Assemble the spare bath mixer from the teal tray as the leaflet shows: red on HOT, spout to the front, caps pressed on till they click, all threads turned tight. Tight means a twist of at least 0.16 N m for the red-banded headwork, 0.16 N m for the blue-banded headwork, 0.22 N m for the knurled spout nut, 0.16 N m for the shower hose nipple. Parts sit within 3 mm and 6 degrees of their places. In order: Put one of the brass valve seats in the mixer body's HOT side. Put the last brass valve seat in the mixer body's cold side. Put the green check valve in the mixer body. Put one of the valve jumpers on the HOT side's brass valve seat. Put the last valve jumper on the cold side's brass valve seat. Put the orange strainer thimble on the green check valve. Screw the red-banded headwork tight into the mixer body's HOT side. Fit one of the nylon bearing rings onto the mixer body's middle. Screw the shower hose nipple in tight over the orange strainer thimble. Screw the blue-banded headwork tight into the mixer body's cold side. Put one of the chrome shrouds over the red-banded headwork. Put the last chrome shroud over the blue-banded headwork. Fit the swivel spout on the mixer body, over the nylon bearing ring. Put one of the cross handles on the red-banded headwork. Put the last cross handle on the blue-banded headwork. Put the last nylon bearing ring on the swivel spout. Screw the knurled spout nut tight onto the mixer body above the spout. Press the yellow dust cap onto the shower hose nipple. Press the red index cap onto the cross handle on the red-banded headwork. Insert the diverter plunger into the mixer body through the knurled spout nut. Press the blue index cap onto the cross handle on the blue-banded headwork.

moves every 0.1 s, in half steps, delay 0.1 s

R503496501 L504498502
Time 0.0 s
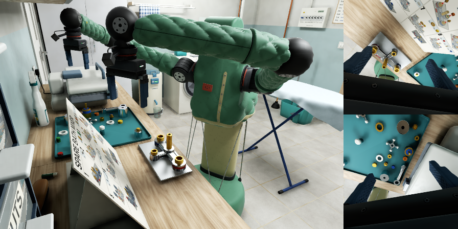C525 R391558521500600500414500552110e406534642 L470560408500600500414500552110e596525421

B498504495
L503496501 B495516481
B491530463
B488542449
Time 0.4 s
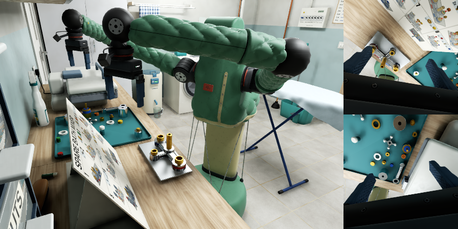C525 R393559530501600500418500557110e416534652 L466561413501600500417501556110e594525419

B487550440
B487552437
R498502497 B486549441
B488539453
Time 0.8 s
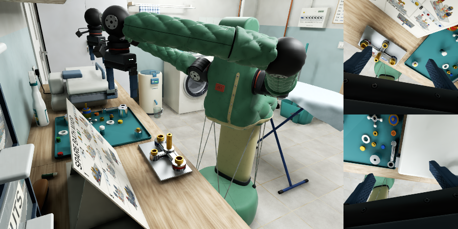C525 R409558560500600500429500570110e452534675 L460560431500600500429500570110e584525414

B492524471
B496510487
hold
hold
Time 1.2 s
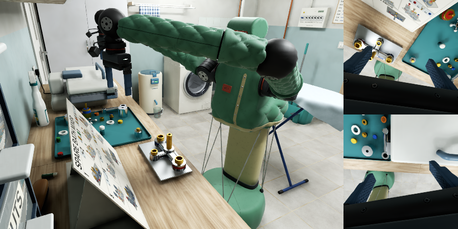C525 R413559568500600500433500574110e463535680 L457560437500600500433500574110e580525414

hold
hold
hold
hold
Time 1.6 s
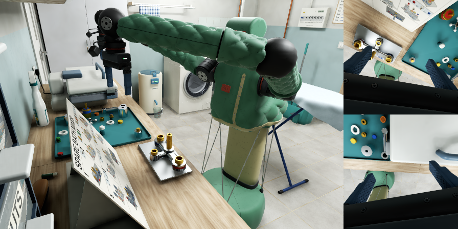C525 R414558568500600500433500574110e463534680 L458560437500600500433500574110e581525413

hold
hold
hold
L521496492500498500500
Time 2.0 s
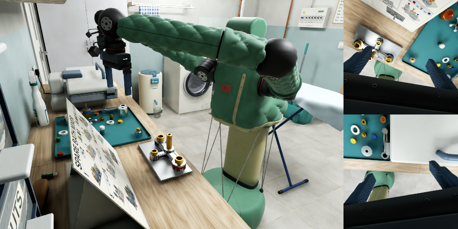C525 R413559568500600500433500574110e463534680 L457560437500600500433500574110e581525414

L539496485
L554496477500496500500
L565498474500494500500
L579498470500492500500
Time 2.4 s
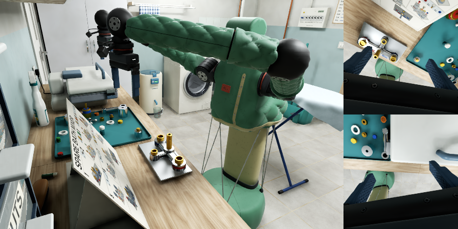C525 R414558568500600500433500574110e463534680 L468560433500600500430500572110e591525408

L592498468500492500500e571506463
L599496468500492500500e577504464
L600496469502490499500e578508465
L603496473502490499500e579510467
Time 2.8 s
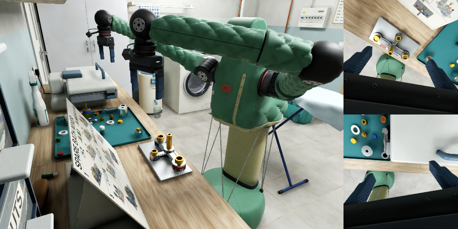C525 R414558568500600500433500574110e463534680 L488560426500600499426500567110e611525399

L601498476500492500500e578512472
L601496481500492500500e581512476
L602496483502490499500e580514479
L605496486502490499500e581514480
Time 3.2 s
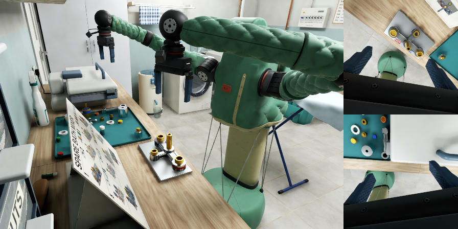C525 R413558568500600500433500574110e463535680 L510560422500600500421500562110e632527393

L604498489502490499500e579516484
L605496490502490499500e584516488
L603498494500490500500e582518492
L604498499500490500500e583520493
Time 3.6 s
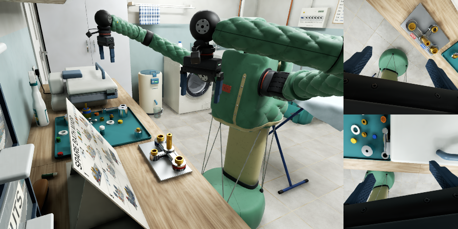C525 R414558568500600500433500574110e463535680 L532560420499600500417500556110e653530391

L604498503502490499500e581520497
L607496506501490497500e580520500
L603496509501490497500e580522503
L601496513500490500500e579524506
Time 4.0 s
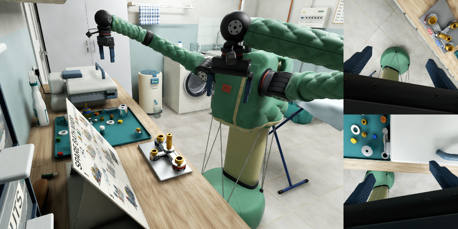C525 R414558568500600500433500574110e463535680 L554560421500600500413500549110e673535391

L602498517500490500500e582526509
L601498520502490499500e578526511
L601498523502490499500e577532512
L600498528502490499500e575530516
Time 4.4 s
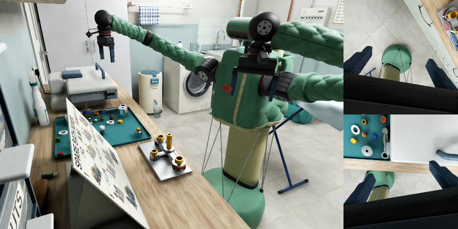C525 R414558568500600500433500574110e463535680 L576560426499600500409500542110e693541394

L599498531502488499500e570530520
L597496535502488499500e571530521
L590498535499490498500
L573498532499492498500
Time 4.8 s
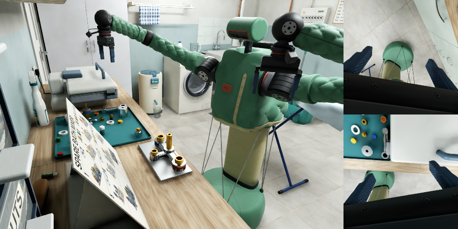C525 R414558568500600500433500574110e463535680 L596560433500600499406500535110e710548399

L557498526502492499500
L541498520
L529496514502496499500
L516496509
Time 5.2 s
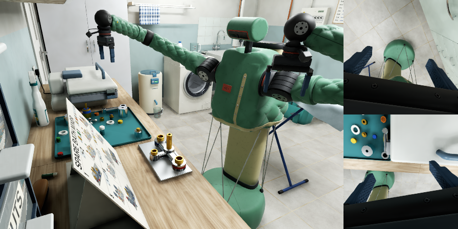C525 R414558568500600500433500574110e463534680 L605560437500600500405500530110e717552402

hold
hold
hold
hold
hold
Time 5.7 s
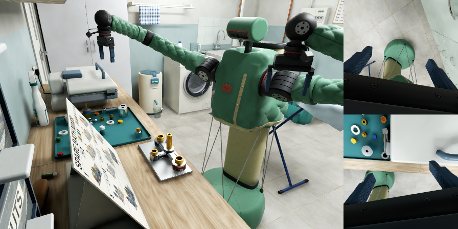C525 R414558568500600500433500574110e463534680 L606560438500600500405500530110e717552402

L506498501
L506496501
hold
hold
hold
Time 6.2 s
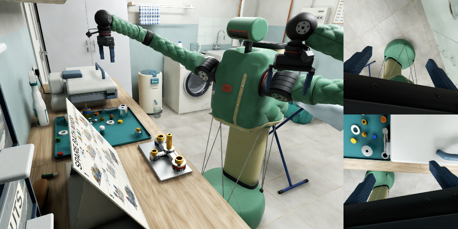C525 R414558568500600500433500574110e463534680 L606560438500600500405500530110e717552402

hold
R502498499
R500500493500502500500
R500502486501504502500
R499504481501504502500e486496476
R498506477501504502500e483498473
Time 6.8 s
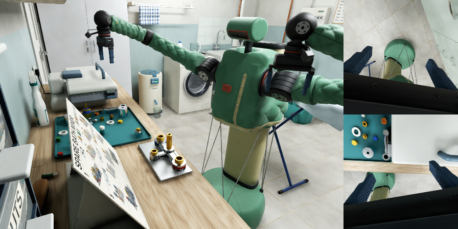C525 R413559565500600501434499576110e462534678 L606560438500600500405500530110e717552402

R495510472501506502500e481498469
R493512466501508502500e479494463 L504498502
R494516460501508502500e477496460
R496518456499508503500e476496456
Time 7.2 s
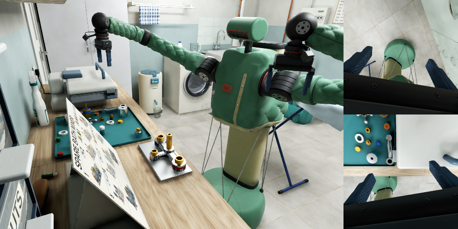C525 R411563557499600502439498579110e458533671 L606560438500600500405500530110e717552402

R497520453499508503500e476500456
R495524450501508502500e473504451
R495528447501508502500e471508447
R498532445498510501500e471512447
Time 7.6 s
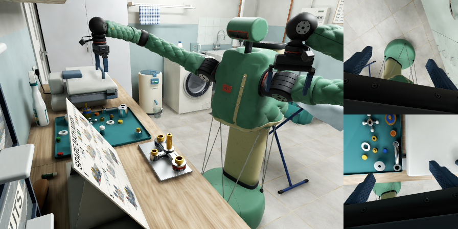C525 R410569546498600503444496583110e453534662 L606560438500600500405500530110e717553402

R501534446498510501500e472514449
R501534446498508501500e472516449
R502534447497508499500e474518448
R503534449497508499500e475520449
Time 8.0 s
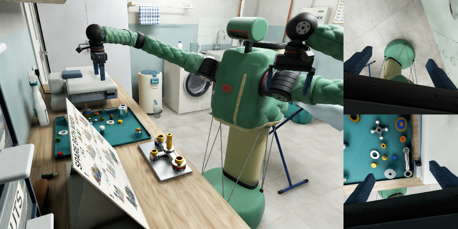C525 R410577534498600502450497586110e448538653 L606560438500600500405500530110e717552402

R504532453499506498500e477522453
R505532458499506498500e478522454
R505532462497506499500e480522458
R507526468497506499500e484520467
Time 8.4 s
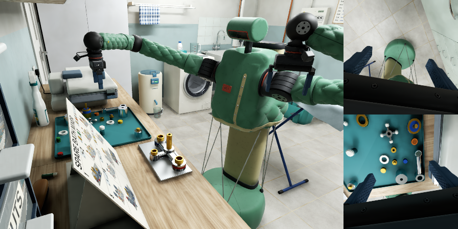C525 R410584524499600501454498589110e444543645 L606560438500600500405500530110e717552402

R506520474e486520469
R505516479499502498500
R504512485499502498500 L501498502
R503506493
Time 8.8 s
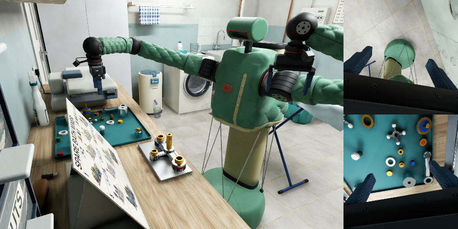C525 R411589519500600501456499590110e442545641 L606560438500600500405500530110e717553402

R502500499
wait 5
R502496503
hold
R502496503
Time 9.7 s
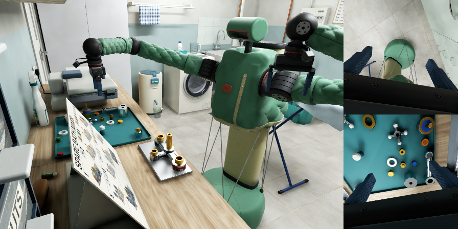C525 R412589519500600500456500590110e442545641 L606560438500600500405500530110e717553402

hold
hold
R502508503
R501522504497502499460
R501550504497502499460
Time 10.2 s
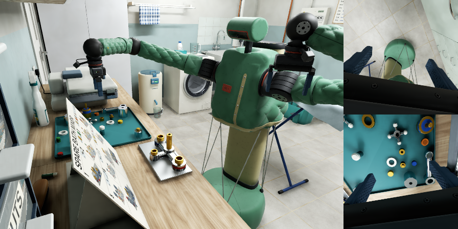C525 R412591519500600500457500590110e442547642 L606560438500600500405500530110e717553402

R501574504500500500460
R501588504500500500460
R501590504500500500460
R502582506500500500465e494526495
